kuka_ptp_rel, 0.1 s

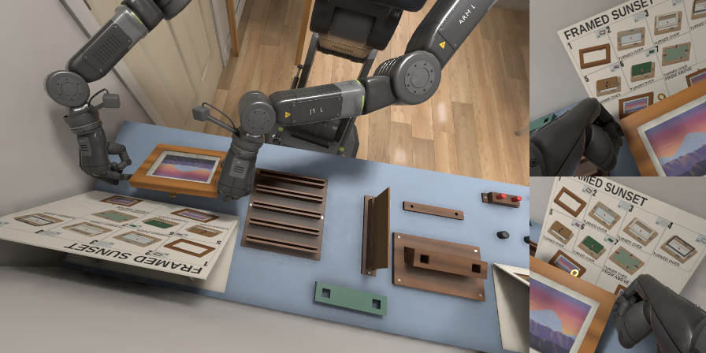R joints 63 37 -43 32 88 -60 -30, 641 -398 853, -7 30 -95, 98 22 0, 0, tips 21 44 80, 16 53 125, 6 44 74, -10 40 66, -22 39 60. L joints 64 -12 -71 51 20 -66 85, 591 -166 852, 7 -29 -95, -97 -23 0, 0, tips 21 -44 80, 17 -49 125, 6 -44 74, -10 -40 67, -23 -39 60. Torso joints 309. Base. Camera 735 -5 1446, -33 -12 -94, -35 94 1

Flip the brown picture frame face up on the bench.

R: PTP_REL {A1 -0.83, A2 -0.74, A3 0.65, A4 -1.68, A5 0.36, A6 0.82, A7 -1.95}
L: PTP_REL {A1 -1.23, A2 -0.34, A3 -0.45, A4 -1.08, A5 -1.10, A6 1.35, A7 0.61}
